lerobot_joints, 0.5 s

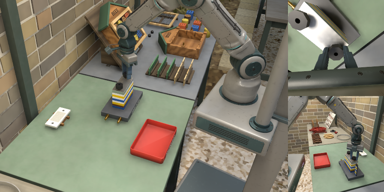R joints -40 39 -31 104 27 45 111, 545 141 151, -1 0 -100, 89 -45 0, 31. Torso joints 571. Base. Camera -134 1168 944, 40 -70 -60, -85 -52 5
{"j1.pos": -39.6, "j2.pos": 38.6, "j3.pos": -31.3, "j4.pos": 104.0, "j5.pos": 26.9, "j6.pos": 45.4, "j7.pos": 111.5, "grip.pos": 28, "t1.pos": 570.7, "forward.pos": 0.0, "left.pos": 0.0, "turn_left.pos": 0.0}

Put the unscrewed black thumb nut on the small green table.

{"j1.pos": -26.6, "j2.pos": 35.0, "j3.pos": -13.7, "j4.pos": 104.3, "j5.pos": 11.8, "j6.pos": 42.3, "j7.pos": 53.4, "grip.pos": 19, "t1.pos": 570.6, "forward.pos": 0.0, "left.pos": 0.0, "turn_left.pos": 0.0}
